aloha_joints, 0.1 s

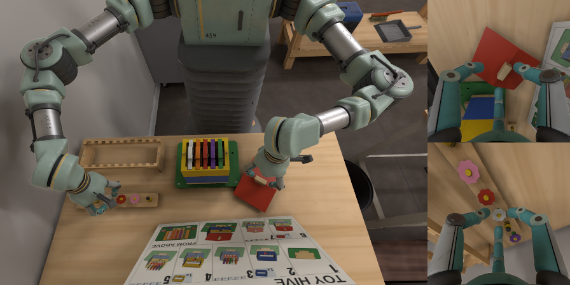R joints 92 39 -104 65 -114 93 -127, 614 -347 55, 3 -4 -100, 57 -82 5, 36, tips 0 -26 147, 23 13 147, -23 13 147. L joints 84 32 -84 98 -133 113 61, 513 148 81, 0 0 -100, 84 54 0, 60, tips 0 38 147, 33 -19 147, -33 -19 147. Torso joints 319. Base. Camera 734 23 705, -46 -6 -89, -7 100 -3
[1.458, 0.565, -1.475, 1.706, -2.316, 1.976, 1.059, 0.42, 0.000, 0.038, 0.147, 0.033, -0.019, 0.147, -0.033, -0.019, 0.147, 1.604, 0.684, -1.821, 1.139, -1.993, 1.624, -2.217, 0.26, 0.000, -0.026, 0.147, 0.023, 0.013, 0.147, -0.023, 0.013, 0.147, 0.319, 0.000, 0.000, 0.000]

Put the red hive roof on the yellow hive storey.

[1.421, 0.561, -1.480, 1.699, -2.334, 1.946, 1.071, 0.42, 0.000, 0.038, 0.147, 0.032, -0.018, 0.147, -0.033, -0.019, 0.147, 1.603, 0.684, -1.821, 1.139, -1.993, 1.624, -2.217, 0.26, 0.000, -0.026, 0.147, 0.023, 0.013, 0.147, -0.023, 0.013, 0.147, 0.319, 0.000, 0.000, 0.000]
